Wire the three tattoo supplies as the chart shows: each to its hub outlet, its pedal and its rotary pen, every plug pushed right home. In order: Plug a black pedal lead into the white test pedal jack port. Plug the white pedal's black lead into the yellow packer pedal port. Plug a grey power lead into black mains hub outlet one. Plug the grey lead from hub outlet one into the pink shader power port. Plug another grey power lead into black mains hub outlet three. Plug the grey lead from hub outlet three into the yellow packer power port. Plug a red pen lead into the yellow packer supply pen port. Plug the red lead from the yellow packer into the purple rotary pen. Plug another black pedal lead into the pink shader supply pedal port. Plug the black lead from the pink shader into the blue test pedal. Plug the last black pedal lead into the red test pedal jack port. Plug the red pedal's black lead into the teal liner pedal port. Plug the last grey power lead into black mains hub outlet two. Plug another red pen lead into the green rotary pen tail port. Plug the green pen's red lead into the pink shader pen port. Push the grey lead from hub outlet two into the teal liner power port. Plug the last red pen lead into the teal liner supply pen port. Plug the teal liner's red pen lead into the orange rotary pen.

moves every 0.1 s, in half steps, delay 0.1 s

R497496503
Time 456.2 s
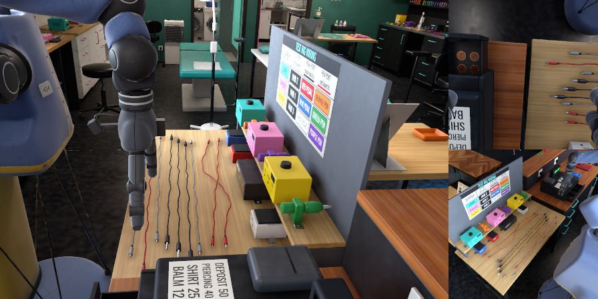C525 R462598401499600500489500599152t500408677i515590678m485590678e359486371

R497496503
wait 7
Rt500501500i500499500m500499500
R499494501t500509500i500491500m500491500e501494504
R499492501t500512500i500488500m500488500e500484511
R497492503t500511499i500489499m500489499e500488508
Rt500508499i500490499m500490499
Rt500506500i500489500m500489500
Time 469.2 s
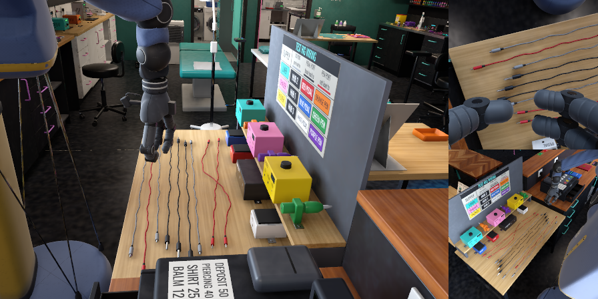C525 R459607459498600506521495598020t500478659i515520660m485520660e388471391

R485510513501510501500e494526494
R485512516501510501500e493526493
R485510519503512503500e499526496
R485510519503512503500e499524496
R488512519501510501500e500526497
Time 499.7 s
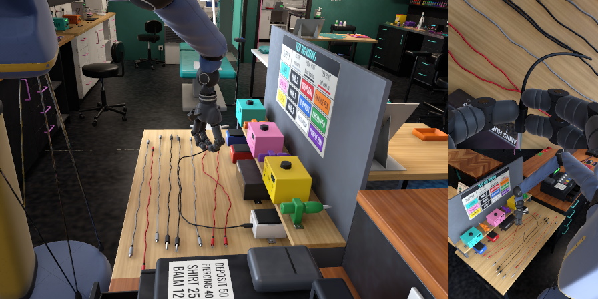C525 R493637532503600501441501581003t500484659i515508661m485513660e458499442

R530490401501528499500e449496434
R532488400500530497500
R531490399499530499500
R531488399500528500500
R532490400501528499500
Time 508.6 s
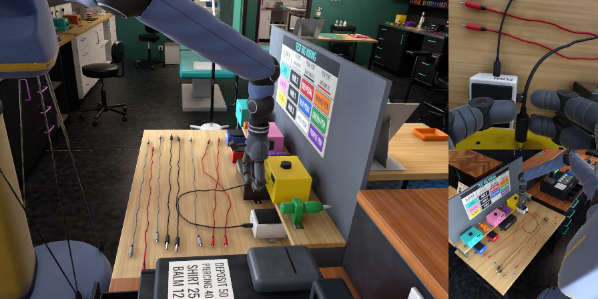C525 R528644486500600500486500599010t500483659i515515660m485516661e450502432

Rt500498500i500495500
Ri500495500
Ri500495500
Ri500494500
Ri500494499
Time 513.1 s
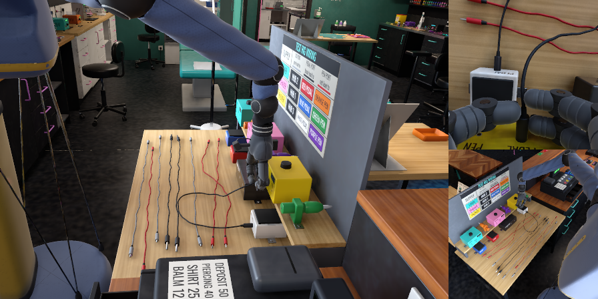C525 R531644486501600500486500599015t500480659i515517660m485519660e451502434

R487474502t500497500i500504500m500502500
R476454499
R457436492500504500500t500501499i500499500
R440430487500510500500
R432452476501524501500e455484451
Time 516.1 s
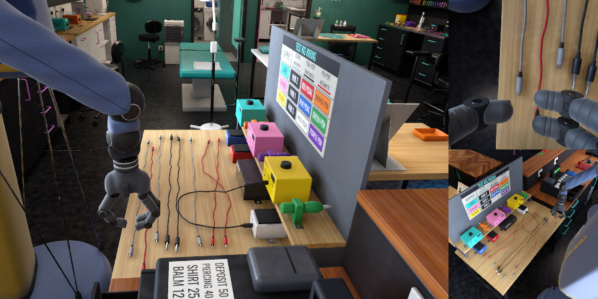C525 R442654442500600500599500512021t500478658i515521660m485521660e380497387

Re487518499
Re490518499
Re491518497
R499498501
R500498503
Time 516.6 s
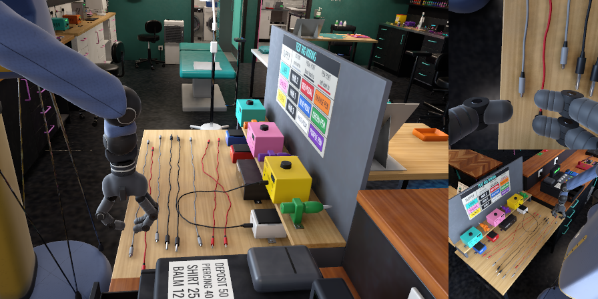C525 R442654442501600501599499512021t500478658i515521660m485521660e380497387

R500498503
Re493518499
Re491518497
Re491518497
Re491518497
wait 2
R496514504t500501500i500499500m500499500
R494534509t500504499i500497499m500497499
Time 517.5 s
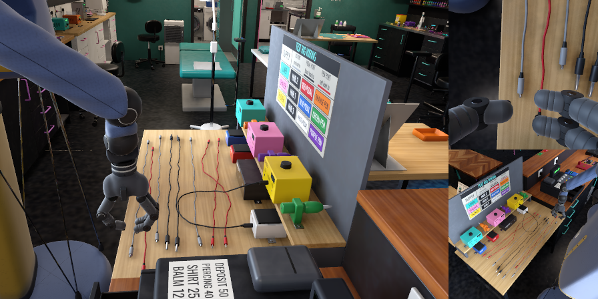C525 R442656443501600501599499512020t500478658i515521660m485521660e381497387

R496554513499500499500t500501500i500499500m500499500
R495566517500500497500t500504499i500496499m500497499
R495566514t500500501i500499500m500499500
R496554510t500503499i500497499m500497499
R496538504t500499501i500501501m500500501
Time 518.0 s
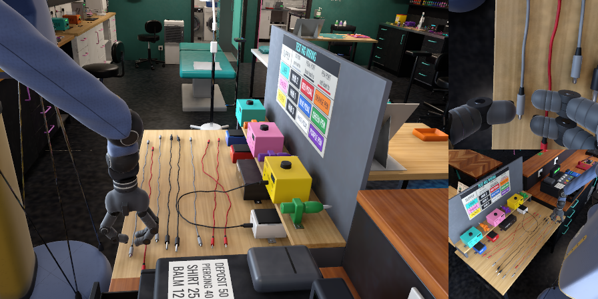C525 R441672446501600500599499512014t500481658i515517659m485518659e394502391

R497526503
R497512500
hold
Rt500499501
hold
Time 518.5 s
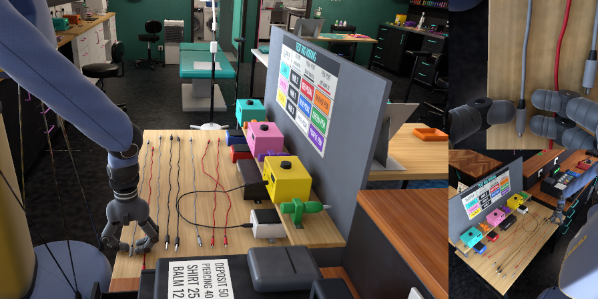C525 R441676446502600500599498512014t500481658i515518660m485518660e396504393

Rt500503501i500496500m500496500
R499498501t500504501i500495500
R499494501m500495500
Rt500503500i500495500m500495500
Rt500503500i500495500m500495500
Rt500499500i500495500m500499500
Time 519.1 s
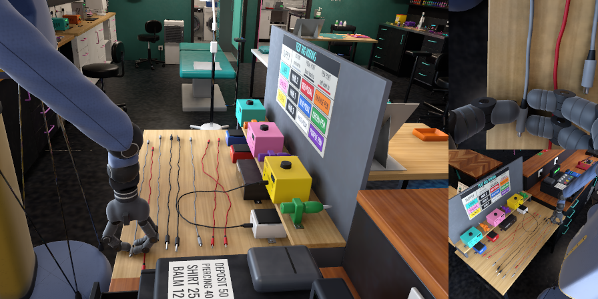C525 R441676446502600500599498512005t500485659i515512660m485512660e396503392

Rt500501499i500498499m500498499
Rt500504498i500498498m500497498
Rt500504498
Ri500498499m500497499
hold
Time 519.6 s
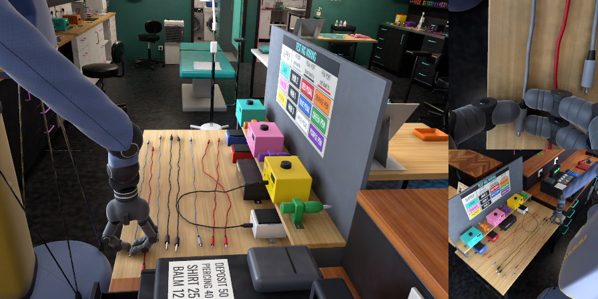C525 R441675446502600500599498512003t500485658i515510660m485511660e396503392

hold
R496494501
R497480503
R502462507499496499500
R509438520499484499500
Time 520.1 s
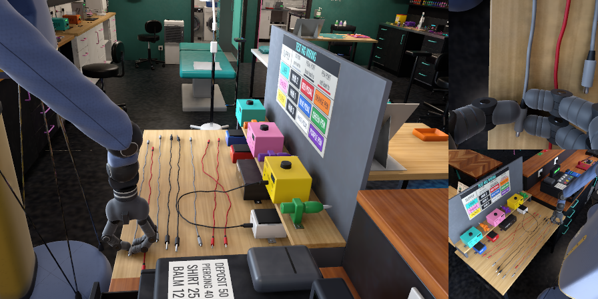C525 R441673446502600500599498512003t500485658i515511660m485511660e394502391

R515418534500472500500
R519406544499464501500
R525404552499462501500
R532414562499462501500t500504498i500497498m500497498
R536430572499460501500i500496498m500496498
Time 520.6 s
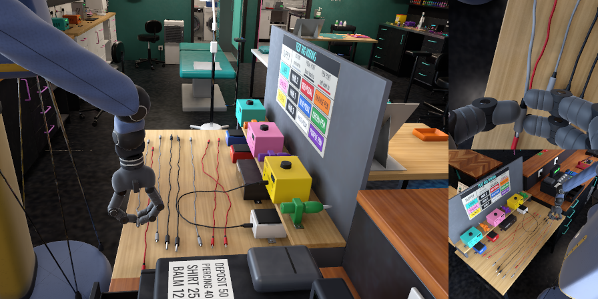C525 R447651456502600501592498539002t500486658i515510660m485511660e390499390

R542448583499460501500t500505498
R547462593499460501500t500505497
R550474598497460500500t500506497i500495498m500495498e597514544
R551478600497462500500
R557478605497460500500t500507496i500494497m500494497
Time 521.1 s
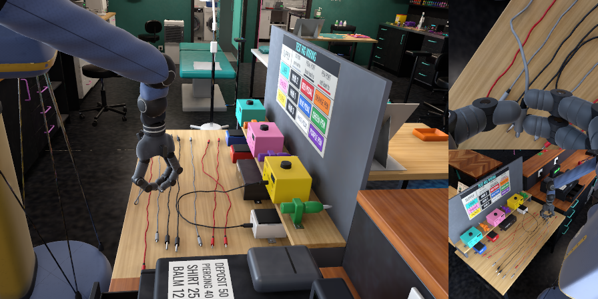C525 R461640481502600500569499572001t500486658i515510660m485511660e411502399

R554480605497460500500
R550482601500462500500
R548480600500462500500t500509495i500493496m500493496
R550480598499462499500e586504572
R551480600499462499500e585498576
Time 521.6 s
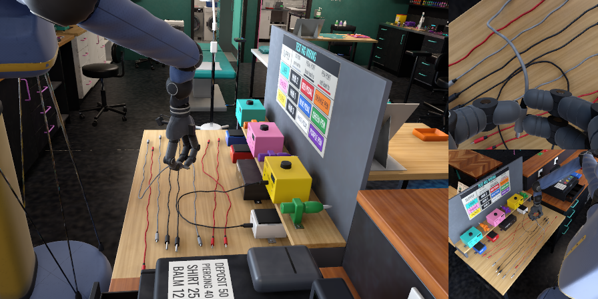C525 R474636506501600500542499591001t500486658i515510660m485510660e437505418

R551480600499462499500t500510495i500492496m500492496e579500579
R551480600499462499500e573500579
R551482600499462499500t500511494i500491495m500491495e569500581
R551488597501462499500e564498584
R551506591501464499500t500512493i500490494m500489495
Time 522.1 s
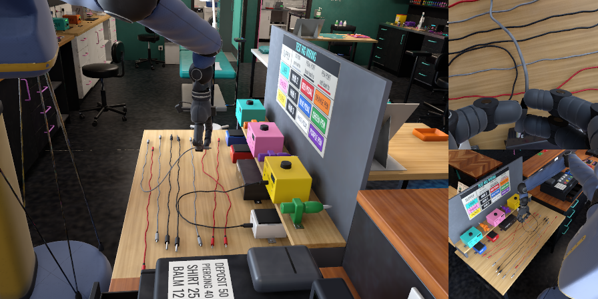C525 R488632533502600500508500600001t500487659i515510660m485511660e457504441

R549528581500470497500
R541558559499478499500
R532582533500488497500t500513492i500488494m500488494
R523594514501496499500e512550534
R518596504t500514491i500488493m500488493e508550530
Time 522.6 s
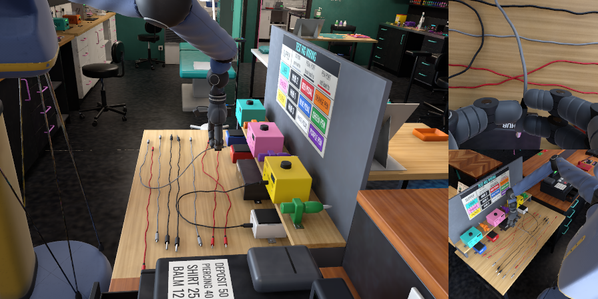C525 R500650549501600500486500599000t500487659i515509661m485510661e467513459

R516594501e505552527
R516590501e503552528
R523570500
R528540502
R518516501
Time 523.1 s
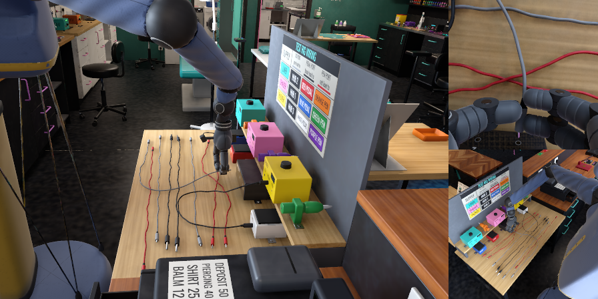C525 R506669550501600500487500599000t500487659i515509661m485510660e468523467

R503502500500500497500
hold
R497496500
hold
hold
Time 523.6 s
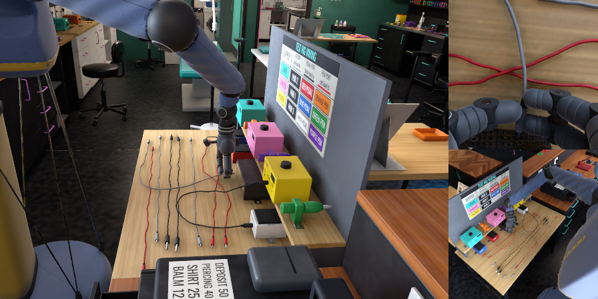C525 R508671550503600500486500599000t500487659i515509661m485510660e468524467

R499498501
R499498501500498503500
R501498501499496507500
R503496503499496507500
R503496503499496507500
R501498501499496507500
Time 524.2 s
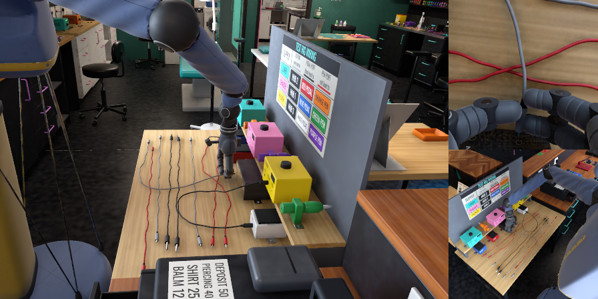C525 R509671550497600500484500599000t500487659i515509661m485510660e469524470

R503498500499496507500
R503498500499496507500
R504496501499496504500
R506496503
R509496503
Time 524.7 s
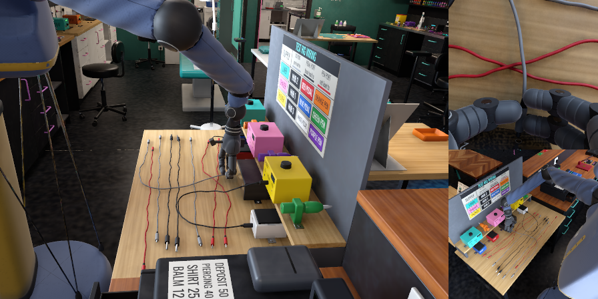C525 R510671550493600499480500598000t500487659i515509661m485510660e471524473

R509496503
R510496501
R513498501
R514498503
R517496503
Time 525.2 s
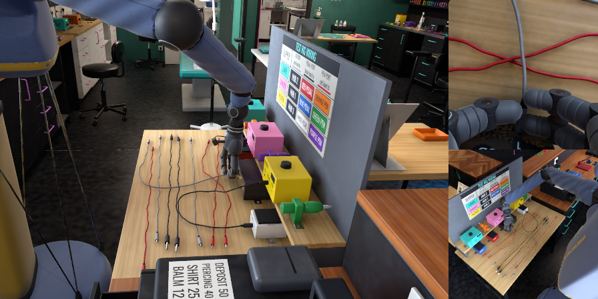C525 R512671550493600499480500598000t500487659i515509661m485510660e471524474

R518496504
R517498503
R518496504
R499498501500500500500
hold
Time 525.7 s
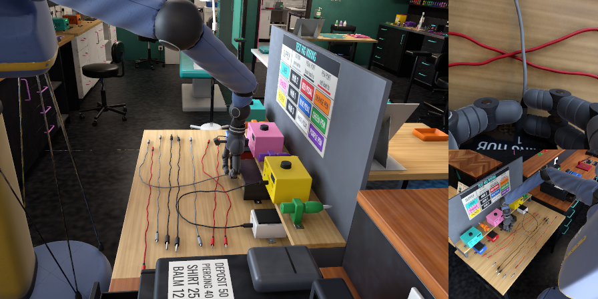C525 R513671550492600498480500598000t500487659i515509661m485510660e471525475

hold
hold
hold
hold
R500496500m500487493
Rt500512493i500491494m500490495
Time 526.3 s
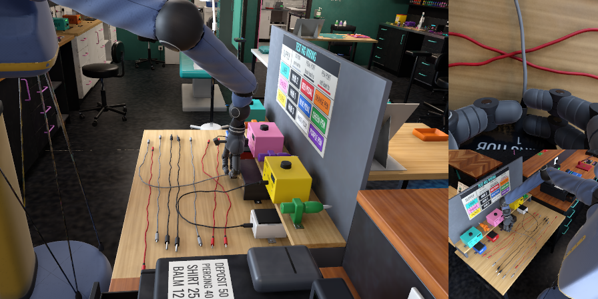C525 R513671550492600499480500598000t500487659i515509661m485510660e471524475

R497496500t500503497i500499497m500499498
Rt500493500i500509498m500507499
R494498500t500491501i500510499m500510500
R494496500t500490501i500510500m500510500
R493492499t500495500i500505501m500505501
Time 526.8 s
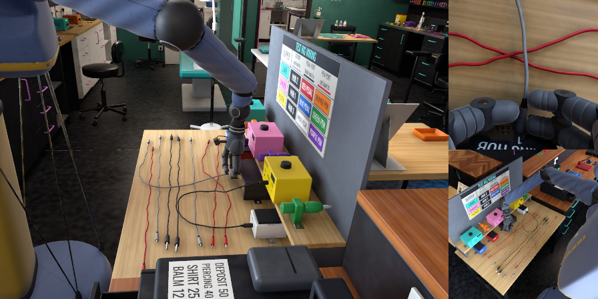C525 R513671550492600499480500598015t500480659i515517659m485518660e471524474

R489476500t500499499
R480456500
R467432502t500501500
R453422508500496500500
R437440531500482500500e501470490
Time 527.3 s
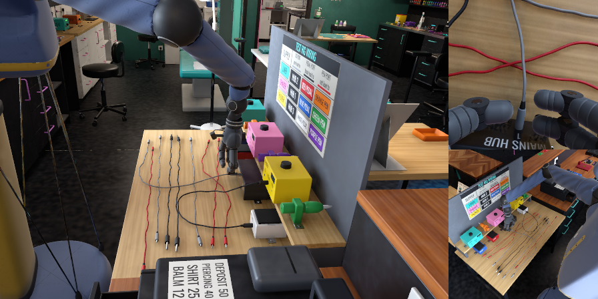C525 R506659550493600499479500598020t500478658i515520660m485521660e470518467

R425466558500468500500e513484524
R419486572499462499500e518498542
R421494573499462499500e516504544
R422494572500462500500e516506546
R422494572501462499500e516506549
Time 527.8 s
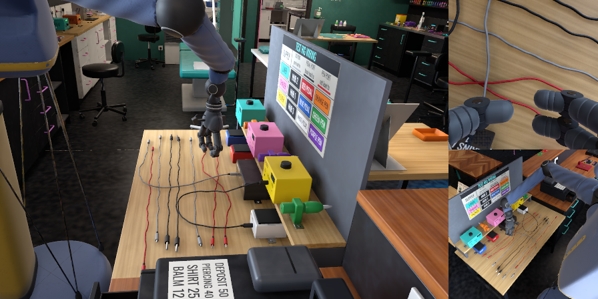C525 R486654568495600497449500586020t500478659i515520660m485521660e474516477

R420494571501462499500e516508555
R420492571501462499500e516506558
R422494572500462500500e517508563
R422494572500460500500e515510568
R419494572501460501500e512510571
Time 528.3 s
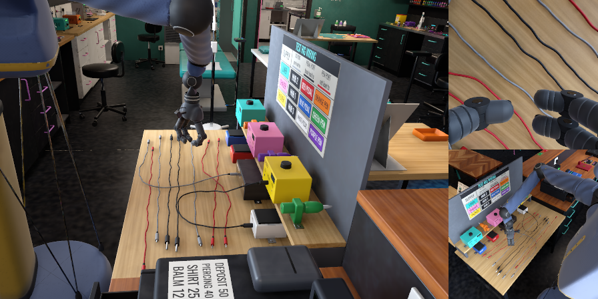C525 R466653586498600497421500562020t500478659i515520660m485521660e478518494

R420494571503462500500e511506572
R422494572501462499500
R420494571501462499500
R423494571501462499500
R420496571503462500500
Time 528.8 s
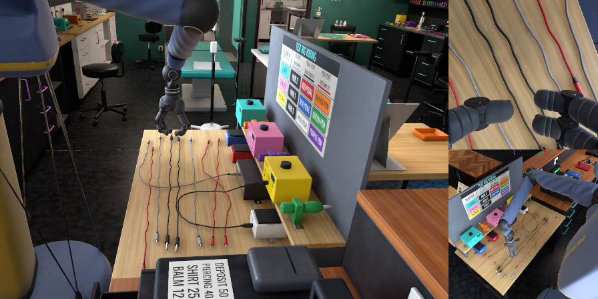C525 R447652603500600498406500534020t500478659i515520660m485521660e480520516

R419498572501462501500e500510586
R420498571501462501500e494512592
R425504569501464499500e492514589
R427510563501468499500e487522582
R439514552501476501500e487520565
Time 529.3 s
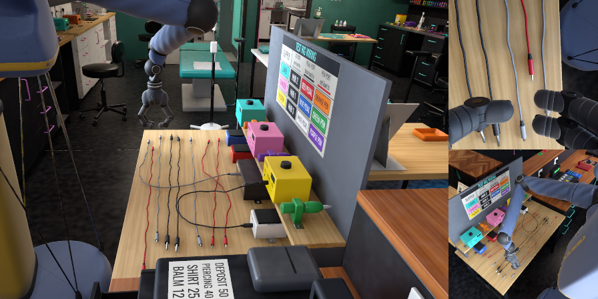C525 R425653624500600499400500496020t500478659i515520660m485521660e478524542

R457512536501482501500
R478506517
R490500504
hold
hold
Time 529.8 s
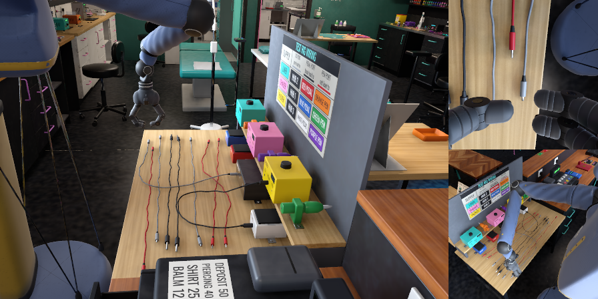C525 R419655628500600500401500489020t500478659i515520660m485521660e477526548

R499514501
R499534499t500502499i500498499m500498499
R498558493t500502500i500498500m500498500
R498570490501498499500t500502499i500498499m500498499
R498568490t500504498i500496499m500496498
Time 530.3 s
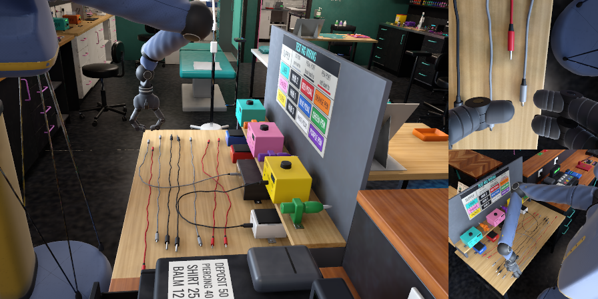C525 R419664627500600499401500488017t500480658i515519660m485519660e475534547

R499556496t500501500i500499500m500499500
R499540499t500502500i500498500m500498500e493524496
R497528500t500498502i500502501m500501501e496514499
R499512501t500498501
R499504501
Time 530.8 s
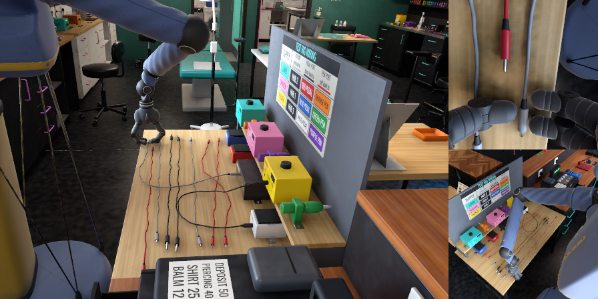C525 R419676626500600500401500488013t500482658i515517659m485517659e473540546

hold
Ri500502502m500502502
R499502501t500503502i500498502m500498502
R497498500t500504501i500497501m500496501
R497494500t500504501i500496501
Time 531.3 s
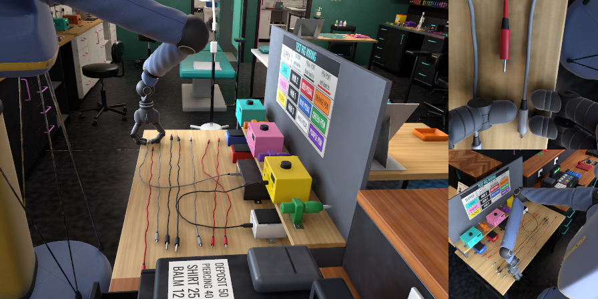C525 R419676626500600500401500488010t500483659i515516660m485516660e473540546

Rt500504500i500495500m500495500
R499496501t500504500i500495500m500495500
Rt500499500i500495500m500498500
Ri500498500m500501500
Rt500504497i500497498m500497498
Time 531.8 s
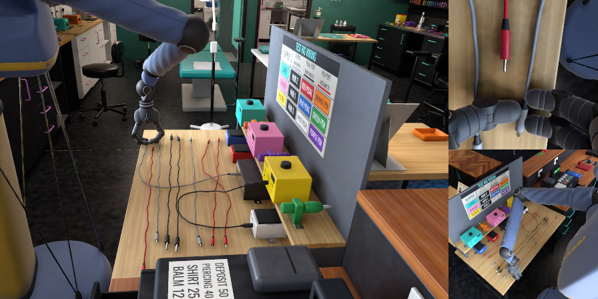C525 R419676626500600500401500488004t500484659i515511661m485512661e473539546

hold
Rt500504498
hold
hold
R499494501m500497499
R500478500500504500500
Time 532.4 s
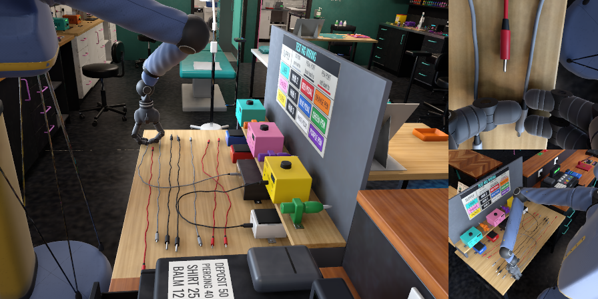C525 R419676626500600500401500488002t500486658i515511660m485512660e473539546

R504460496500508500500
R514438488500518500500
R524422484500530500500
R529414481500536500500e521446459
R534414477500536500500t500504498m500496498e519444454
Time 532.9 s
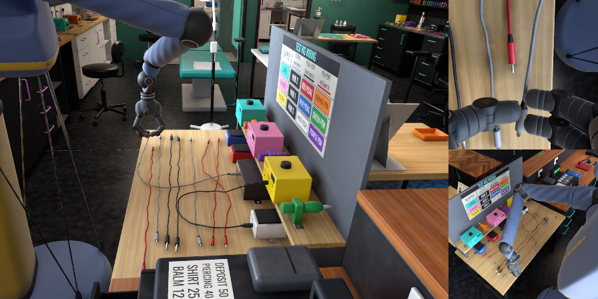C525 R424659623500600501400500508002t500486658i515511660m485512660e477529539

R542424474500536500500i500497498e516450446
R549436470500538500500t500505498e513456438
R559450462499538501500i500496498m500495498e510462429
R567464457499538501500t500506497e507470421
R576476454500536500500i500495498e503478417
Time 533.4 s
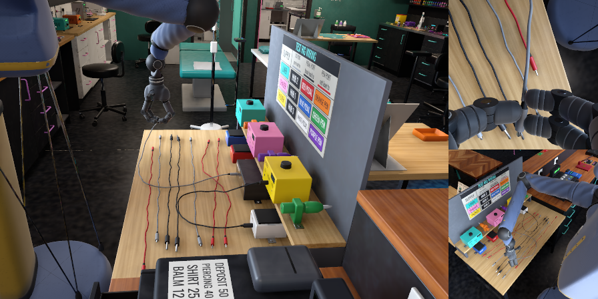C525 R437644615500600501408500538002t500487659i515511660m485511660e481518521

R578482451500536500500t500507496m500494497e499482418
R580484449500538500500
R581484451501538499500t500508496i500494497m500493497
R581484451500536497500
R580484449499536499500t500509495i500493496m500492496
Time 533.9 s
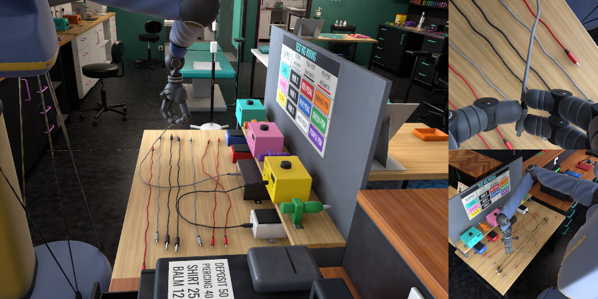C525 R462640600501600502429500570001t500487659i515510660m485511660e480513500

R583484449500538500500e489486434
R581486448501538499500e488486438
R580484449500536497500t500510494i500492496m500491495e489484445
R580484449500536497500
R581484451500538500500t500511493i500491495m500490495
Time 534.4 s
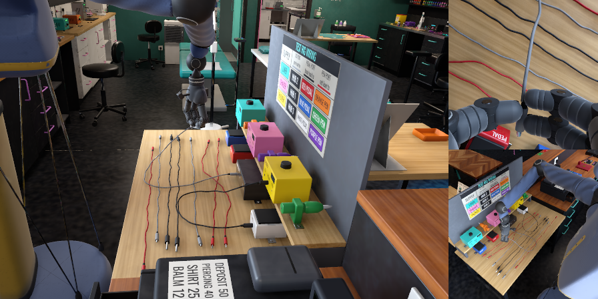C525 R482637587502600501454500589001t500487659i515510660m485511660e477509485

R581484451500538500500
R586490452500536497500
R584498459500530497500t500512492i500490494m500489494e493500479
R582518476499520499500e500506503
R575532495499510499500t500513492i500489494m500488494e506518525
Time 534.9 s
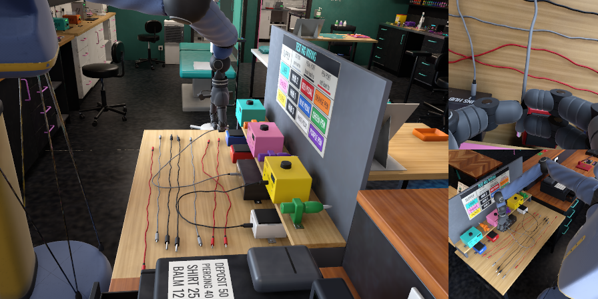C525 R505635574502600501484500599001t500487659i515510660m485511660e475509479

R561532506e506522528
R544518506500500497500e505514521
R521508504t500514491m500488493e502508510
Re500504503
hold
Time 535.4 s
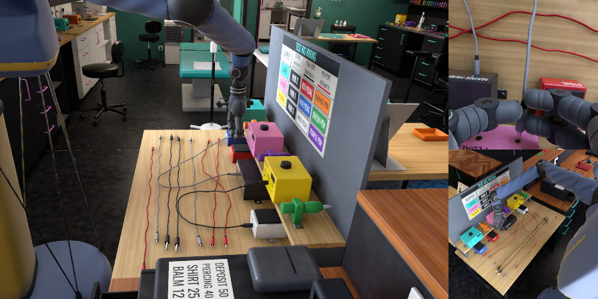C525 R518642575503600500486500599000t500487659i515510660m485511660e476511483

R496496501
hold
hold
R499498501500498503500
R501498501500496506500
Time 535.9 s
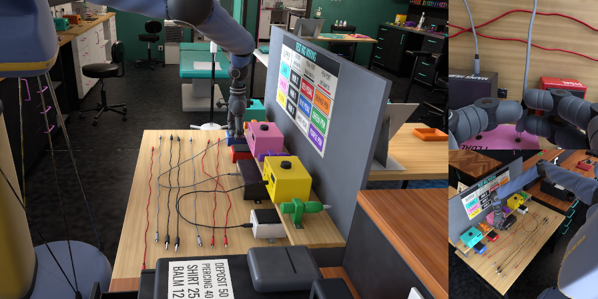C525 R518642575502600501485500599000t500487659i515510660m485511660e476511483

R503498500499494507500
R504498501499492507500
R506498503499494504500
R507498501
R508496500499500501500
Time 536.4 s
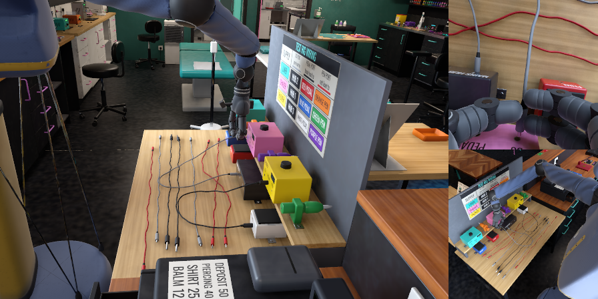C525 R520642575497600500481500598000t500487659i515510660m485511660e477511487

R508496500
R510496504
R511496503
R513496504
R516496504
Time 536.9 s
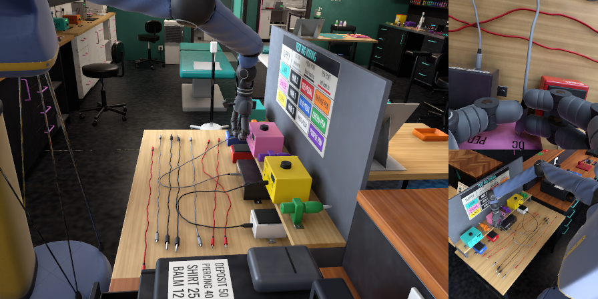C525 R522642575496600499481500598000t500487659i515510660m485511660e478512488

R518496504
R516496504
R517494505
R520494505
R499498501
